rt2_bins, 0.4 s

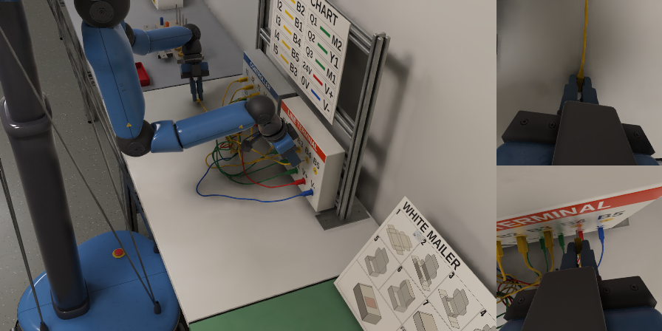R 540 -291 159, 51 0 -86, -1 -100 0, 11. L 449 274 23, -7 -56 -83, -99 12 0, 11. Base. Camera -98 -1372 1182, 32 69 -65, 92 -38 5

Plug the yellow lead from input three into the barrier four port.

0 136 128 128 128 128 128 255 128 128 128 128 128 128 255 128 128 128
